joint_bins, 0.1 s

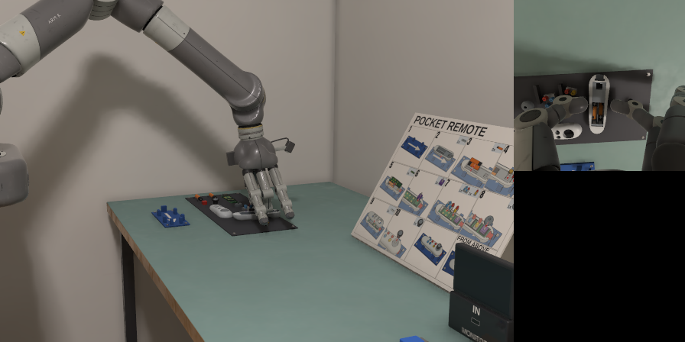R joints -33 52 -36 91 25 49 67, 695 75 26, 13 -3 -99, -15 -99 1, 36, tips 0 -31 158, 30 125 157, 0 28 160, -30 125 157. Torso joints 712. Camera 79 -1279 404, 40 90 -19, 91 -41 -1

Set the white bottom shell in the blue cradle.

128 129 128 128 129 127 128 60 128 128 128 128 128 128 128 128 128 128 128 128 128
